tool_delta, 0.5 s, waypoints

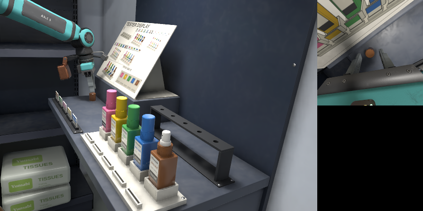R -278 305 1129, 21 98 3, 15 0 -99, 52. Camera 1165, 3 31 95, 100 -9 0

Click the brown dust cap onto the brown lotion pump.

R493502532500500500500
